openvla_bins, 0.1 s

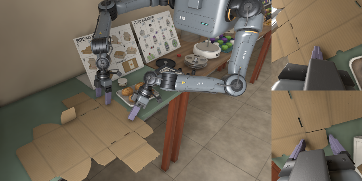R -174 41 1201, -7 88 47, -63 -40 67, 82. L -21 126 1069, -47 87 16, -12 -24 96, 0. Camera 1520, 1 -83 -56

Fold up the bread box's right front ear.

128 128 127 128 128 127 218 128 128 128 128 128 128 1
